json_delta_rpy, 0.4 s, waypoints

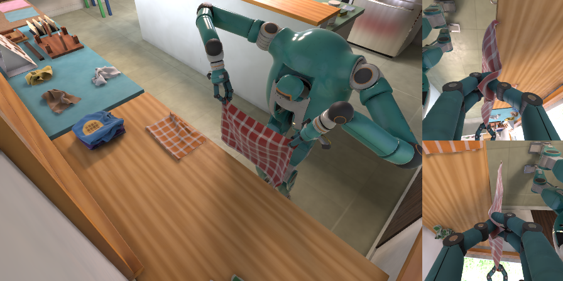R 374 -177 1034, 13 45 -89, -99 1 -14, 0, tips 0 -2 142, 12 6 145, -12 6 145. L 376 177 1035, 14 -44 -89, 99 3 14, 0, tips 0 2 141, 12 -5 144, -12 -6 145. Base. Camera 1030 430 1761, -46 -49 -74, -73 69 0

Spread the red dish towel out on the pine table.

{"right": {"position": {"x": 0.0, "y": 0.0, "z": 0.1}, "thumb": {"thumb_x": 0.0, "thumb_y": 20.8, "thumb_z": -13.2}, "index": {"index_x": 0.0, "index_y": -18.4, "index_z": -10.2}, "middle": {"middle_x": 0.0, "middle_y": -18.5, "middle_z": -10.3}}, "left": {"position": {"x": 0.0, "y": 0.0, "z": 0.1}, "thumb": {"thumb_x": 0.0, "thumb_y": -19.3, "thumb_z": -12.6}, "index": {"index_x": 0.0, "index_y": 17.2, "index_z": -9.3}, "middle": {"middle_x": 0.0, "middle_y": 18.3, "middle_z": -9.7}}, "base": {"forward": 0.1, "left": 0.2, "turn_left": 0.0}}
